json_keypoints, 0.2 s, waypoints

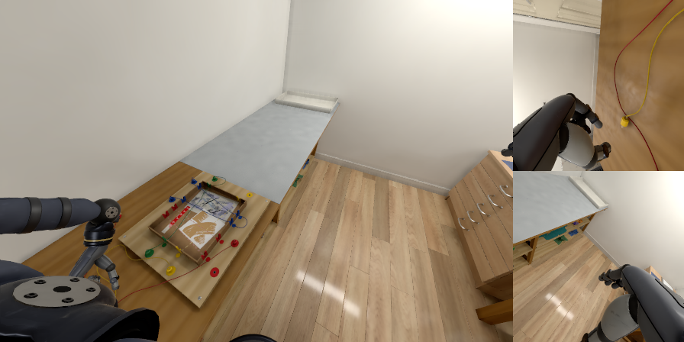R 460 -309 1279, 0 0 -100, 100 0 0, 96, tips 15 -12 123, 21 106 124, 4 106 125, -13 107 122, -28 104 102. L 128 474 880, -26 -62 -74, 87 -48 10, 14, tips 15 -27 124, 16 -67 126, 6 -44 74, -10 -40 66, -21 -39 59. Base. Head 20 40. Camera 130 29 1443, 72 26 -64, 34 -94 0
{"right": {"points": [459.9, -309.6, 1399.1, 401.9, -309.5, 1279.1, 517.9, -309.5, 1279.2], "thumb": [14.9, -12.0, 123.1], "index": [21.1, 105.6, 124.2], "middle": [3.9, 106.3, 125.3], "ring": [-12.5, 106.7, 121.6], "little": [-28.2, 104.4, 102.2]}, "left": {"points": [158.8, 548.3, 968.9, 142.2, 465.7, 881.8, 112.9, 482.0, 878.4], "thumb": [14.9, -26.6, 124.3], "index": [15.5, -67.0, 125.7], "middle": [6.0, -43.6, 74.1], "ring": [-10.0, -40.2, 65.8], "little": [-21.3, -39.1, 59.4]}, "base": [0.0, 0.0, 0.000], "head": [0.347, 0.698]}

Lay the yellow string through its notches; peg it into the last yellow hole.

{"right": {"points": [460.1, -309.1, 1399.2, 402.1, -309.0, 1279.2, 518.1, -309.0, 1279.2]}, "left": {"points": [152.6, 566.3, 940.8, 131.9, 476.8, 861.8, 101.2, 491.2, 860.8], "thumb": [15.0, -26.4, 124.4], "index": [15.4, -67.1, 125.8], "middle": [5.7, -44.0, 73.8], "little": [-20.6, -38.7, 59.5]}}
